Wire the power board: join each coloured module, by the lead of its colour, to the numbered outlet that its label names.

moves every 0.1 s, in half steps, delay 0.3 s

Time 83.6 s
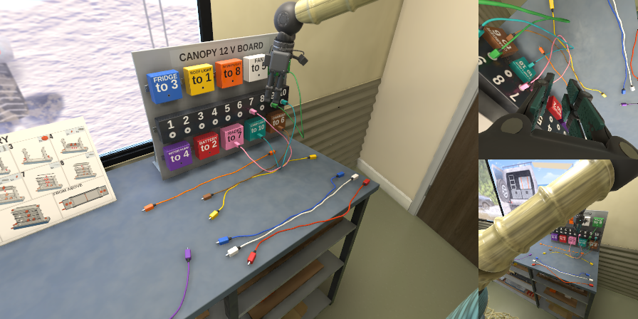C533 R523576454485599503487501401026e626479392

R411564431500462500500e431526522
R411564431501464501500
R415566433499466501500
R419568434499466501500
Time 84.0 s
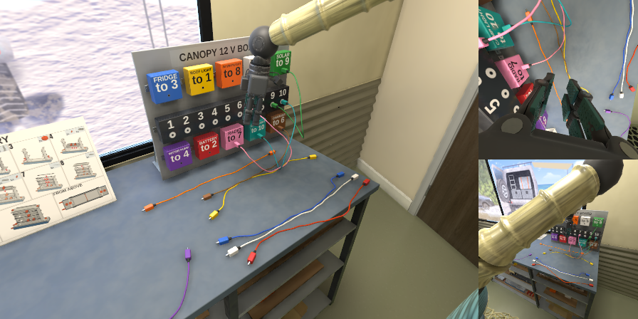C533 R504589439485599498514500401026e611483396

R425576440499468501500e425540519
R433584448501472501500e428546519
R447594459501478501500e434550516
R462596468499484501500e441552514
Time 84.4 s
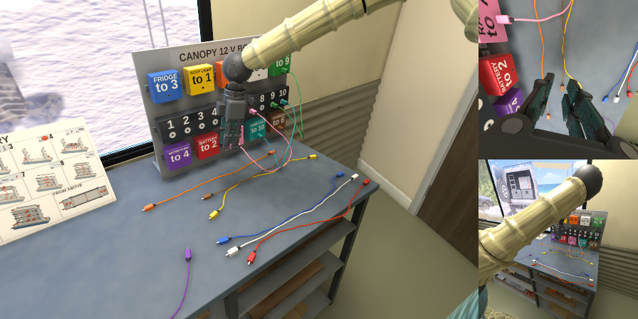C533 R487604425487599494539500408026e594490400

R477588480499490501500e456548513
R489570492e470538510
R496540496e486522506
R499514499
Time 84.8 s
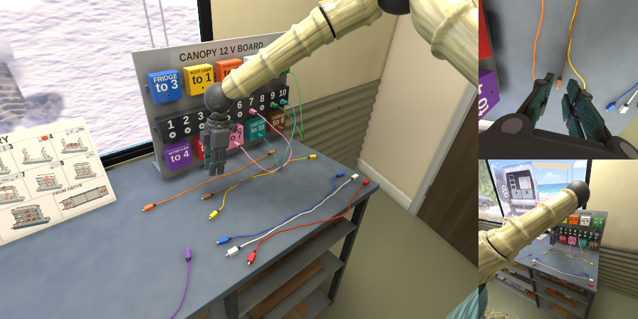C533 R477623416488599491553499415026e581500403

R499500499
hold
hold
hold
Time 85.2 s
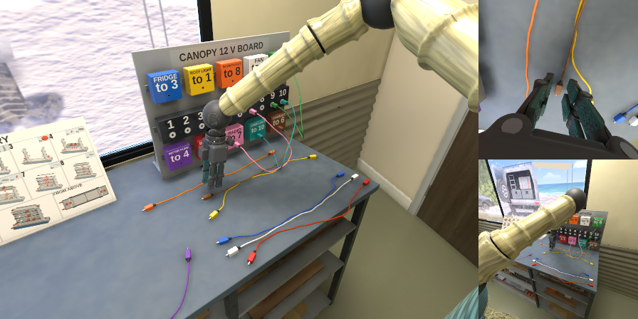C533 R475631416487599491553500415026e579503404

R501518493500498500500
R500534489500496500500
R501540490
R500536494
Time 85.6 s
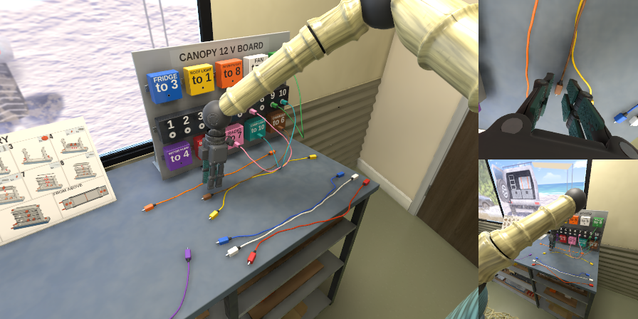C533 R476632415487599491554500416026e579503404

R500530497
R501524499
R500514500
R499504499
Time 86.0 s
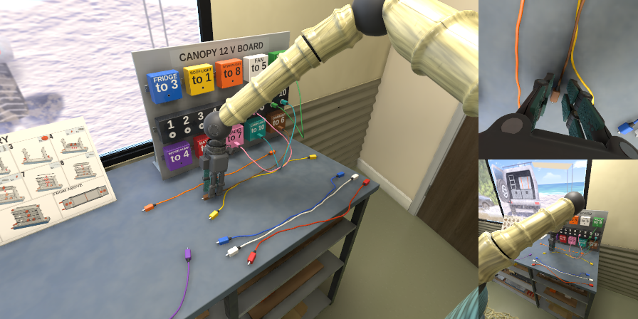C533 R476640414487599491555500416026e576507405

R499504499500500500474
hold
R499504499501500501500
hold
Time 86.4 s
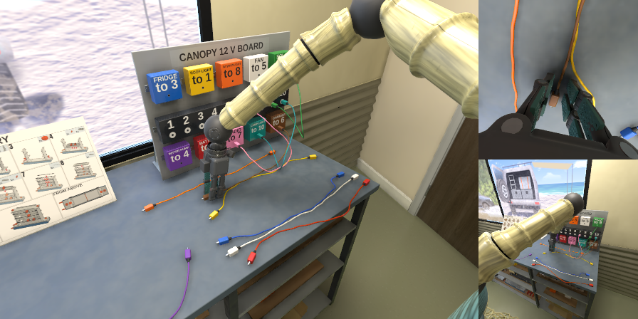C533 R476641414488599491555499416025e575508405

hold
R499504501
hold
hold
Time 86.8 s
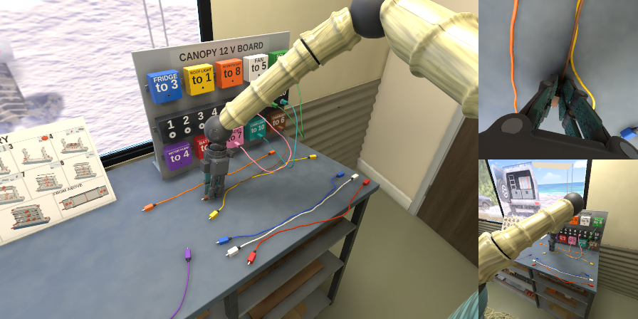C533 R476641414487599491555500416014e575508405

hold
hold
hold
hold
